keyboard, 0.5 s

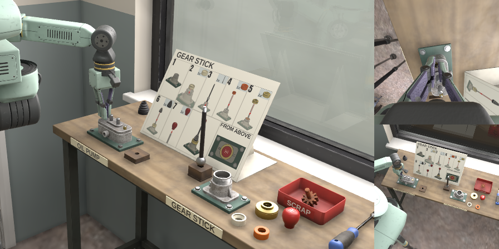R -232 626 1503, 1 100 0, 82 -1 58, 7. Base. Camera 700, 2 40 92, 100 -5 0

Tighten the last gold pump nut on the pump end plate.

> d1 e14 x7
